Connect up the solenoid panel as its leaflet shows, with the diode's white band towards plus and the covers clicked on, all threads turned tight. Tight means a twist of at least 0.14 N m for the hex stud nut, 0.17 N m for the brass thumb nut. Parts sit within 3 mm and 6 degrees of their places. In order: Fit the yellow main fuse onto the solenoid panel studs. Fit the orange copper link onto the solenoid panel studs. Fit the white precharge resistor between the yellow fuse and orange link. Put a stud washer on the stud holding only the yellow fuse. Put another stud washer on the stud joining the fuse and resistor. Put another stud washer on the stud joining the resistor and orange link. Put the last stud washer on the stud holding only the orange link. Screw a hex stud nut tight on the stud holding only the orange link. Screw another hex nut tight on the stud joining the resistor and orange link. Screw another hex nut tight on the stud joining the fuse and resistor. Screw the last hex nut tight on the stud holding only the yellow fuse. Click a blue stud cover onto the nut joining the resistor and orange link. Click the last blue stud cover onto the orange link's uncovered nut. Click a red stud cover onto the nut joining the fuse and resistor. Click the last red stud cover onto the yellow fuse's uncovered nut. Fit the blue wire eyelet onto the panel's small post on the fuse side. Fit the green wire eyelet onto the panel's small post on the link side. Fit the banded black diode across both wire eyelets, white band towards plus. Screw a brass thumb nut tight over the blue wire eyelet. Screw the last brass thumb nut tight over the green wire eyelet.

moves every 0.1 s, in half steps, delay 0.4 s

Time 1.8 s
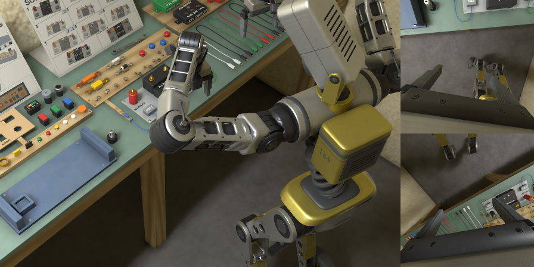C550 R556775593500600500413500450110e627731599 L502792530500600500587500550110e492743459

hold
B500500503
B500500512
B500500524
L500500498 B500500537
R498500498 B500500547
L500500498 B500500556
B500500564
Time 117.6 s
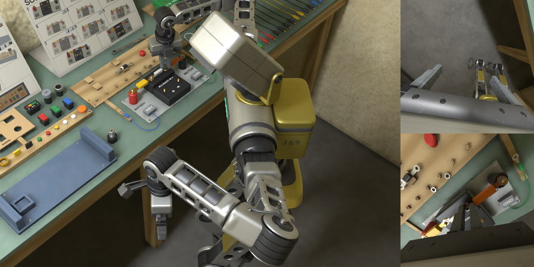C550 R480837614500600500597500526012e547778642 L487792431500600500495500600110e545744390

R500500500500512500500
hold
hold
R500500500500500500510
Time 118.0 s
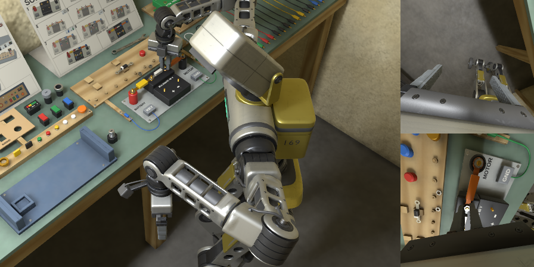C550 R480837614500600500595500469012e547778642 L487792431500600500495500600110e545744390

R500500500500500500507
hold
hold
R500498500
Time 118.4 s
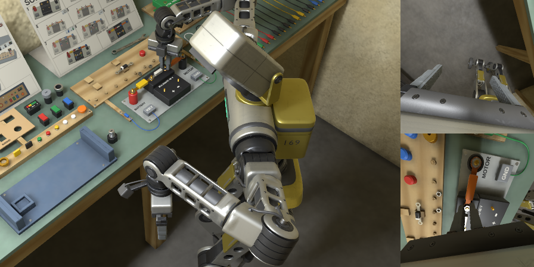C550 R480837614500600500594500467013e547778642 L487792431500600500495500600110e545744390

R500488500
R498478502500494500500
R491480509500460500500
R482486517500420500500e490504500
R477492522500400500500e484504498
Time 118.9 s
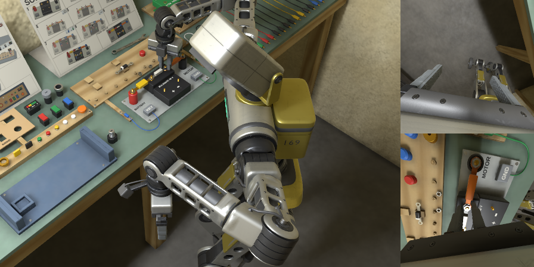C550 R480837614500600500594500467019e547778642 L487792431500600500495500600110e545744390

R475496524500394500500e482500499
R475504524500392500500e482498501
R475512524500390500500
R475522524500390502500
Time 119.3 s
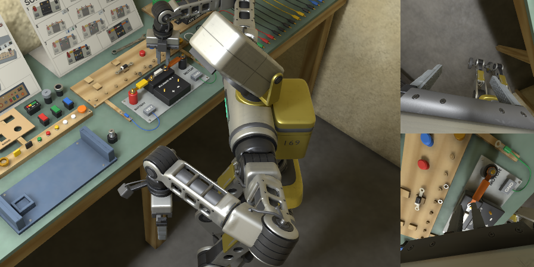C550 R478833616500600500600500507019e546778642 L487792431500600500495500600110e545744390

R475530524500390502500
R475534524502392502500
R475534524502396502500
R481528519500416500500
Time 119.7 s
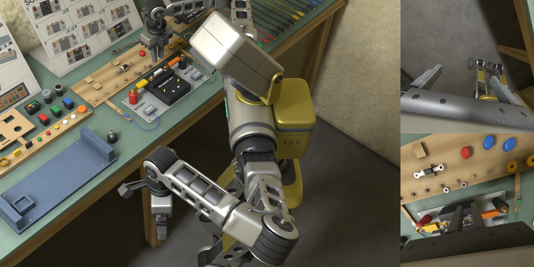C550 R472834622500600499563500578019e542778642 L487792431500600500495500600110e545744390

R488520512500440500500
R493510505500468502500
hold
hold
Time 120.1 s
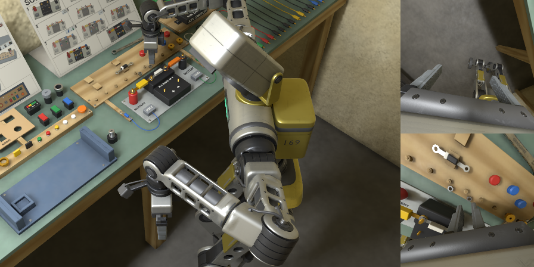C550 R467842627500600500490500599019e537778642 L487792431500600500495500600110e545744390

R500498500500500500500
hold
R500500500
R500502500
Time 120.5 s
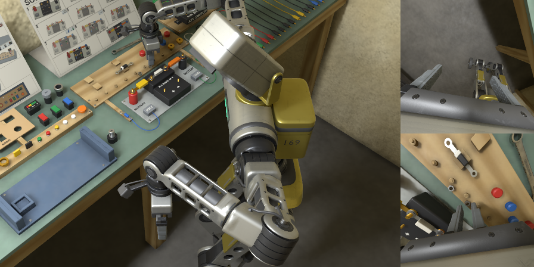C550 R466843628500600500469500595019e536778642 L487792431500600500495500600110e545744390

R500516500500502500500
R500528500500504500500
R500530500
R502524502
R500512500
hold
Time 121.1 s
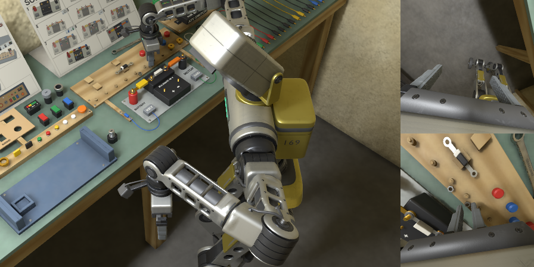C550 R465846628500600500470500595019e535778642 L487792431500600500495500600110e545744390

R500500500
hold
R500500500500500500481
hold
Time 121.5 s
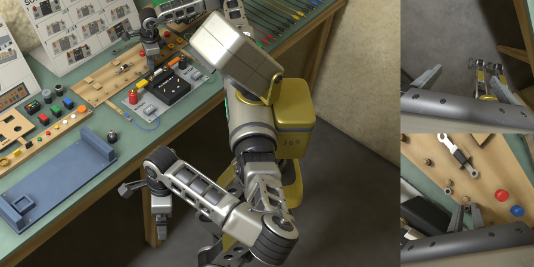C550 R465850628500600500471500596019e535778642 L487792431500600500495500600110e545744390

hold
hold
R500496500
R500480500
R502464498500494500500
